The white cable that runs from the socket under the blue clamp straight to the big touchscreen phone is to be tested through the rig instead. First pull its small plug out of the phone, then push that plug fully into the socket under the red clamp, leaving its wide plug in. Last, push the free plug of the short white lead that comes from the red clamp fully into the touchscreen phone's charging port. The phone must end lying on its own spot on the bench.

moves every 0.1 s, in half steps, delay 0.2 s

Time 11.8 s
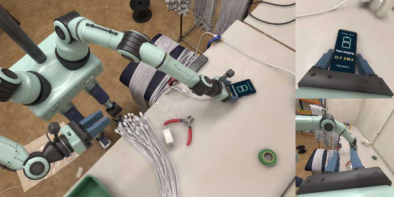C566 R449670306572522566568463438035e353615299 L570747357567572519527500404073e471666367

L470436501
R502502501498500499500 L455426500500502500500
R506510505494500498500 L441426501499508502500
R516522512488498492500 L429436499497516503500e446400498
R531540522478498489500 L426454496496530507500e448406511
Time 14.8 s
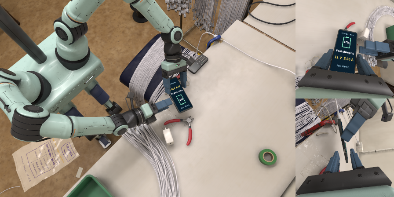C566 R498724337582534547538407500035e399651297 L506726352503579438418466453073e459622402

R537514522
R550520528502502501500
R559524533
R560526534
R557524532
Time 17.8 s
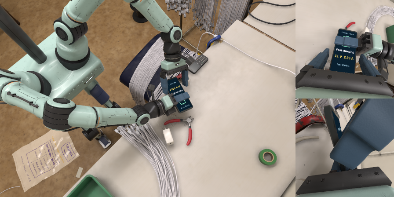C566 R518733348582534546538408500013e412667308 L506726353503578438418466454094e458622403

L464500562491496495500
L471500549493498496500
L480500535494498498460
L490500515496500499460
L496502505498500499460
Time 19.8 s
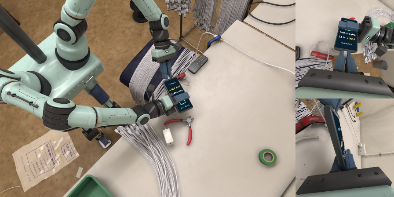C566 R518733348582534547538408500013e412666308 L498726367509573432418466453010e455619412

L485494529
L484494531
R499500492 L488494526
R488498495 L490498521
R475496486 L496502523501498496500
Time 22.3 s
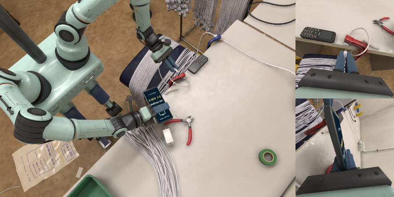C566 R496730336582534546538408500013e400654296 L507748389555564447430500428010e469635413

hold
hold
hold
hold
hold
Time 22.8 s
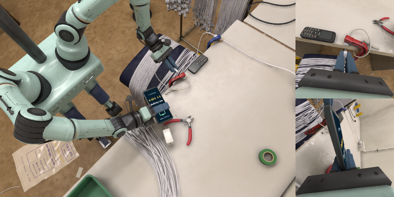C566 R496730336582534546538408500013e400654296 L507747389555564447430500428010e469635413

hold
hold
hold
hold
hold
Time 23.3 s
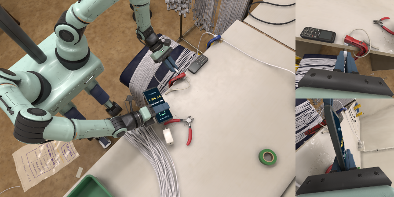C566 R496730336582534546538408500013e400654296 L507747389555564447430500428010e469635413

hold
hold
hold
hold
hold
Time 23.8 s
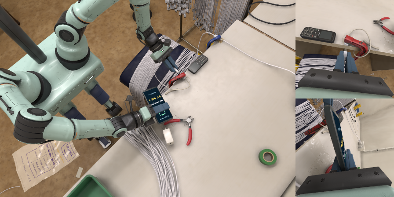C566 R496730336582534546538408500013e400654296 L507747389555564447430500428010e469635413

hold
hold
L507508495
L513514488
L519518482500500503500
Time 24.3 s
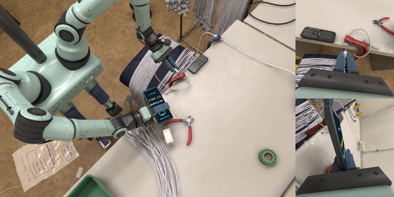C566 R496730336582534546538408500013e400654296 L507748389555564447430500428010e469635413

L521514482
L517510483
L515504486
L508500491
L505500494
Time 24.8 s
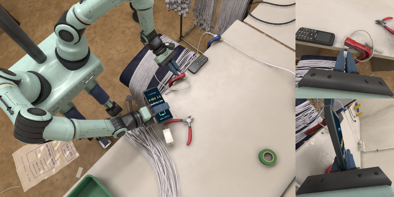C566 R496730336582534546538408500013e400654296 L511751385554565447430500428010e471638411

L502498491
L501498490
L499498489
L498498487
hold
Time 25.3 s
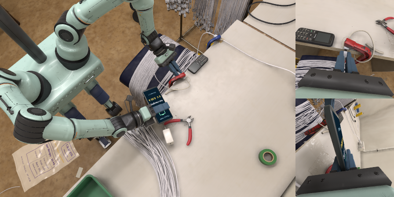C566 R496730336582534546538408500013e400654296 L511751385554566448431500428010e471638410

hold
L502500491
L505500491
L511500488
L514500483
L518500479
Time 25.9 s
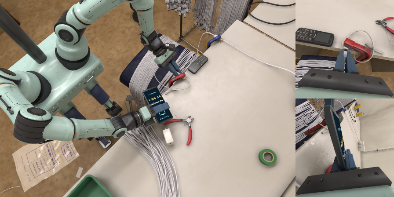C566 R496730336582534546538408500013e400654296 L511751384555565448431500428010e471638410

L523500477
L524500476
hold
hold
L525500474
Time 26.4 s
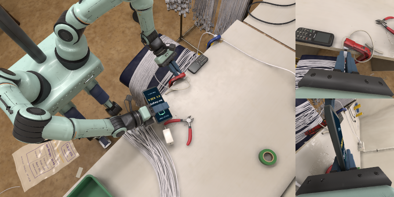C566 R496730336582534546538407500013e400654296 L511751384554566448431499428010e471638410

L528500471
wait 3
L530500468
L532500467
hold
hold
L504502498500500500500
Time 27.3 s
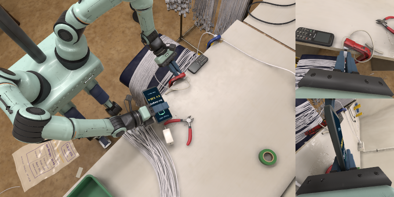C566 R496729336582534546538407500013e400654296 L511751384553567448431499428010e471637410

hold
hold
hold
L504502495
hold
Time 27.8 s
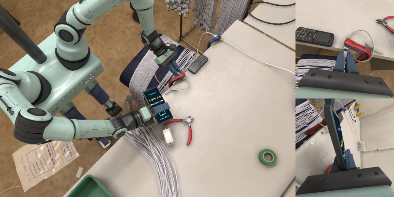C566 R496730336582534546538408500013e400654296 L511751385553567448431499428010e471637410

L503500497
L501500498498500496500
L502498501495500493500
L503494500
L504494498
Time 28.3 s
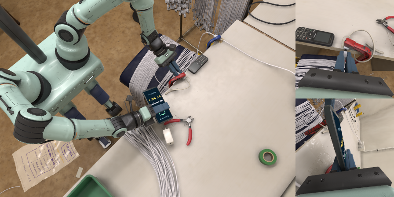C566 R496730336582534546538408500013e400654296 L511751385554566448431500428010e471638410

L505496494
hold
L505496491
L504498490
L502498489
hold
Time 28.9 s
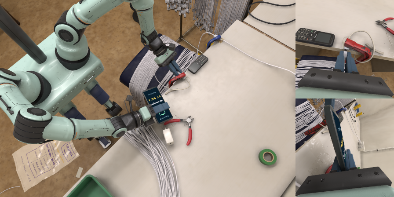C566 R496730336582534546538408500013e400654296 L511751385555565448431500427010e471638410

hold
L502498489
hold
hold
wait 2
L504500493
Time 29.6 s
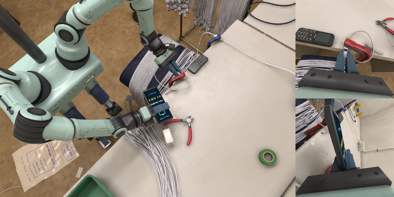C566 R496730336582534546538408500013e400654296 L511751384555565448432500427010e471638410

L505502494
L505504497
L505506497
hold
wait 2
L501500498
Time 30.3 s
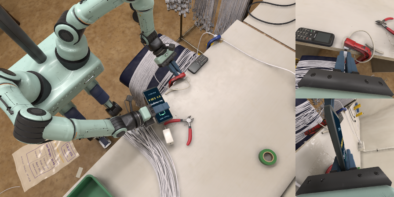C566 R496730336582534546538408500013e400654296 L511751385555565447431500428010e472639410

L499500502
L496496502
L495494503
L496494502
L500496500
L503498497
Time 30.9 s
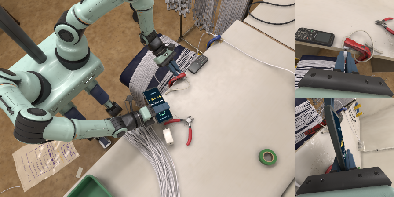C566 R496730336582534546538408500013e400654296 L510750385555565447431500428010e471638411

L507500495
L505500494
L505500494
L505500494
hold
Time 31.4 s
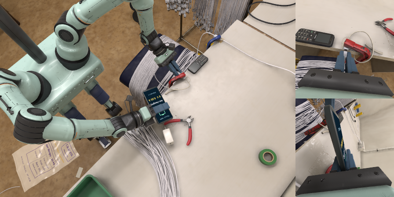C566 R496730336582534546538408500013e400654296 L511750385555565447431500428010e471638410

hold
L508500491
L509500489
L515502486
L517502483500502497500
L519502482
L520502480
hold
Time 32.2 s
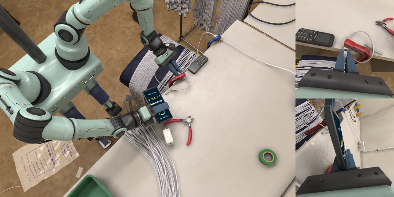C566 R496730336582534546538408500013e400654296 L511750385555565448431500427010e471638410

hold
hold
L523502477
L525502474
L527502473
hold
L528502474497502497500
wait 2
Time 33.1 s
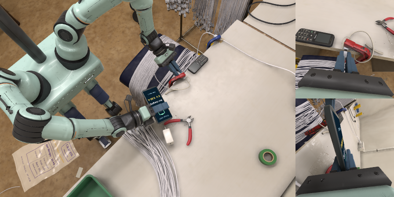C566 R496729336582534546538407500013e400654296 L511750385555566448431500427010e471637410

hold
L523502477
L516502485
L509502492
L503502497
L502504501
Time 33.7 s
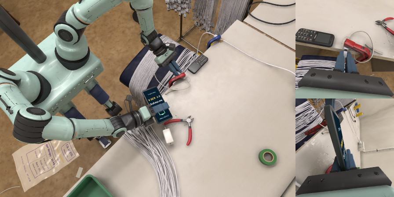C566 R496730336582534546538408500013e400654296 L511750385555566448431500428010e471637410

hold
L503504500
L504504498
L505504497
L505504494
L504504493
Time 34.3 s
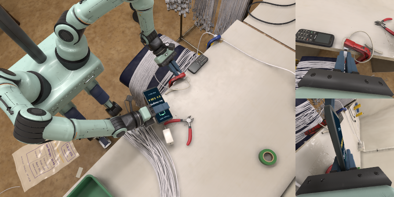C566 R496730336582534546538408500013e400654296 L511750385555564447430500428010e471638410

L502504491
L501504490
L499504489
hold
hold
L499504489
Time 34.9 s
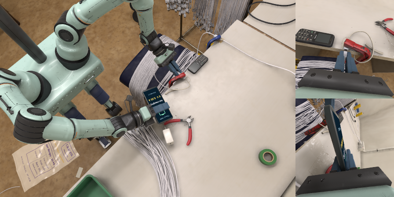C566 R496730336582534546538408500013e400654296 L511750385556564448431500427010e471638410

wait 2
L504502490
L505502491
L511502488
L513502485
L519502482
L520502480
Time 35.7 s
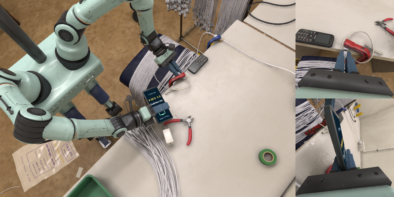C566 R496730336582534546538408500013e400654296 L511750384555565447431500428010e471638410

L521502479
hold
hold
hold
L512502486
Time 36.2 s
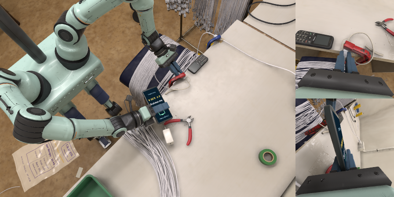C566 R496730336582534546538408500013e400654296 L512750383555565447431500428010e471638409

L508502491
L504502495
L500502500
hold
hold
hold
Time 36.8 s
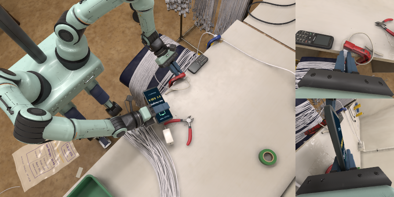C566 R496730336582534546538408500013e400654296 L512750383555564447431500428010e471638410

L501502498
L503502497500500500513
hold
hold
hold
hold
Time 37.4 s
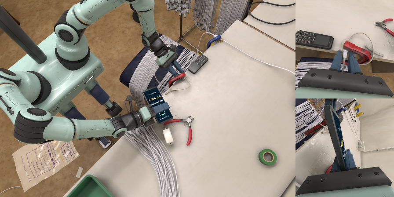C566 R496730336582534546538408500013e400654296 L513750383555564447431500428023e472639410

hold
R491496495 L496498505
R482492490 L491494511
R466484481 L481484518
R453480475 L475472523
R444476470 L476452521
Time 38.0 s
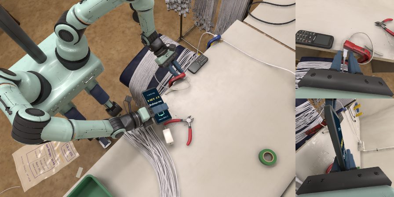C566 R495729334582534546538408500013e399653295 L512750384555564447431500428023e471638410

R443476468 L481432518
R454480476 L491414508502500501500
R468486482 L494408498503498505500
R484492491 L496422483508492512500
L497444470513486519500
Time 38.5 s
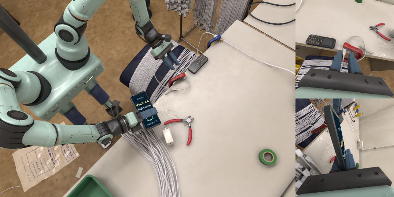C566 R483724328582534546538408500013e390645290 L508735387555565448431500428023e459623415

R498500499 L493472457519480530500
L492492448524476534500
L488502444525474538500
L485506441527474539500
L482508442525476541500
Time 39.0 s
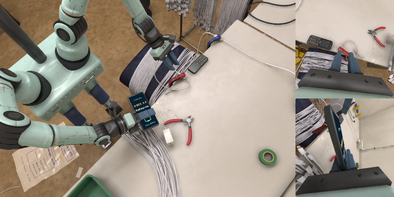C566 R482724328582534546538408500013e389645290 L507728380548580463441498419023e448614414

L482508439525478538500e508508433
L486512446520480531500e518516444
L491518452516484522500e523522456
L496520465509490514500e522520466
L497518476e517516478
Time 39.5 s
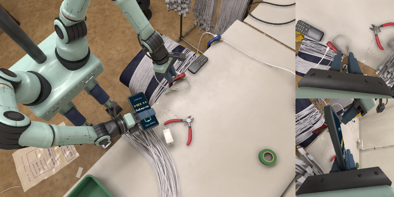C566 R482724328582534546538408500013e389645290 L503730367527595486457499410023e448614402

L501510487e509508489
L500506494e505504497
Le502502501
hold
L500500500
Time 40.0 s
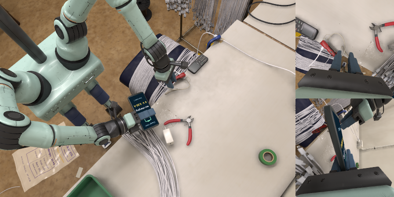C566 R482724328582534546538408500013e389645290 L503733363524597489459500409023e452617397

L500500500500500500497
L504508498500502500500
L508518497500504500500
L512534495500506500500e526524491
L517544493500508500500e535532491
L517546493e536534492
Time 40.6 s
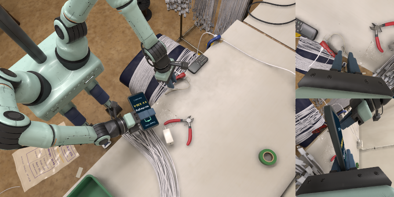C566 R482724328582534546538408500013e389645290 L504734362524597489458500409020e454619396

L515542492500504500500e530532489
L510536495
L508528497
L504520498
hold
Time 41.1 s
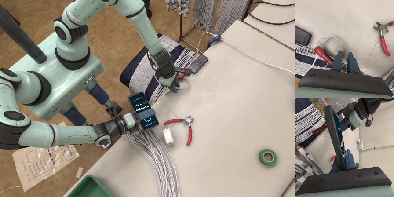C566 R482724328582534546538408500013e389645290 L507743361523597488455500411020e460625394

L501504498
hold
L500500500500500500497
hold
L500500500500500500497
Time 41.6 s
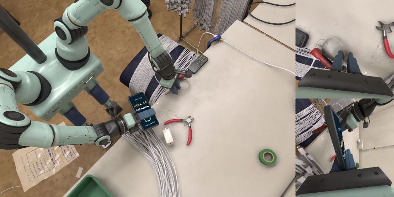C566 R482724328582534546538408500013e389645290 L507746361523597488455500411020e461626393

hold
L500500500500500500497
hold
L500500500500500500497
hold
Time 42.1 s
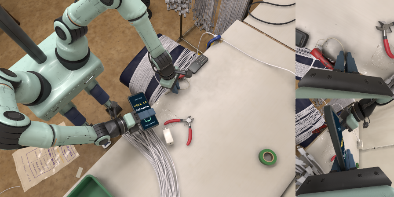C566 R482724328582534546538408500013e389645290 L507746361523597488455500411011e461626393

L500500500500500500497
hold
hold
hold
L503498497498496499500
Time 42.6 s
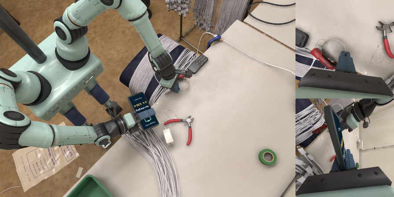C566 R482724328582534546538408500013e389645290 L507746361523597488455500411003e461627393

L508496494500492497507
L515492486498484496500
L521490482498476496500
L525488477498470496500
L527488476500466494500e492504464
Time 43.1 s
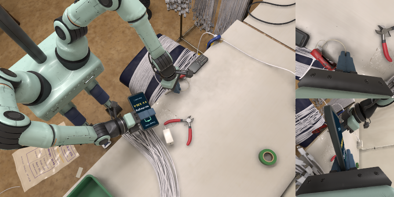C566 R482724328582534546538408500013e389645290 L509745359525596489460500408004e460626391

L528488477498464493500
L530490481499460492500
L530492484499456492500
L530494487499452492500e490514457
L530494489499452492500
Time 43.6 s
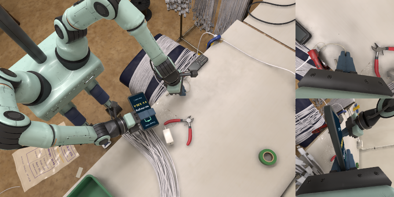C566 R482724328582534546538408500013e389645290 L516743354532595497491500400004e458628381

L531494492501450493500
L529494494501450493500e499522465
L527496494501450493500e502524467
L525500498502450491500e505528473
L524500500504450493500e511530478
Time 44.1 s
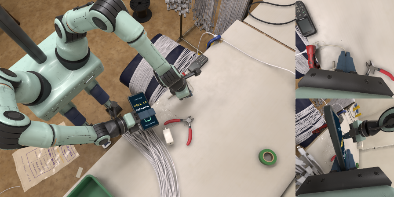C566 R482724328582534546538408500013e389645290 L522742353535593510526500403004e457631374

L524502503502452494500
L521500503502456494500
L517502502501464496500e512526489
L511500502503474497500e511520496
hold
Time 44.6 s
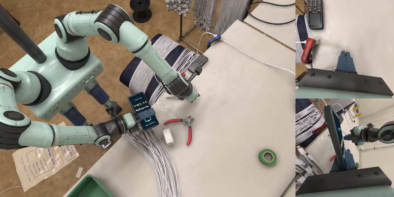C566 R482724328582534546538408500013e389645290 L527742353533591524559500419004e460638369

hold
L501500498
hold
hold
L503500500497494500500
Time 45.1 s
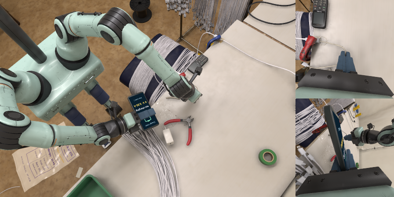C566 R482724328582534546538408500013e389645290 L528742353532591528566500424004e461641369

L506500500493486499500e511504512
L510500501489476501500
L513500501486470501500e525512530
L516500500483466501500e528516532
L517500499480462501500e526516534
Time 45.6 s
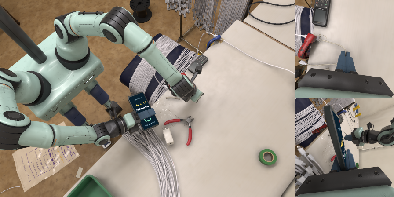C566 R482724328582534546538408500013e389645290 L529742353529592527572497431004e463641370

L517500499480462501500e525514532
L516500500479462500500e522512533
L513504501480464498500e521510534
L513502501480464498500e518508534
L513502501480466498500e516508533
